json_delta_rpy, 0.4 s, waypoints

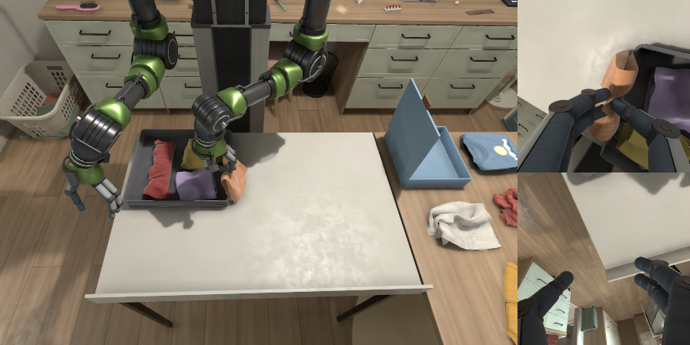R 465 -352 161, 42 0 -91, 20 98 9, 77, tips 0 -48 145, 12 46 146, -12 46 146. L 313 -13 124, -5 41 -91, 11 -90 -42, 0, tips 0 16 144, 12 0 145, -12 0 145. Base. Camera 828 35 868, -55 5 -83, 4 100 3

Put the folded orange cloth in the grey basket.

{"right": {"position": {"x": 0.0, "y": -0.2, "z": -0.1}, "grip": 0.62, "thumb": {"thumb_x": 0.0, "thumb_y": -0.3, "thumb_z": 0.0}, "index": {"index_x": 0.0, "index_y": 0.4, "index_z": 0.0}, "middle": {"middle_x": 0.0, "middle_y": 0.4, "middle_z": 0.0}}, "left": {"position": {"x": -1.6, "y": -89.5, "z": -44.6}, "rotation": {"roll": -3.2, "pitch": -0.3, "yaw": 0.0}, "thumb": {"thumb_x": 0.0, "thumb_y": -10.5, "thumb_z": -3.9}, "index": {"index_x": 0.0, "index_y": 8.0, "index_z": -4.6}, "middle": {"middle_x": 0.0, "middle_y": 7.3, "middle_z": -3.7}}, "base": {"forward": 0.0, "left": -0.2, "turn_left": 0.0}}
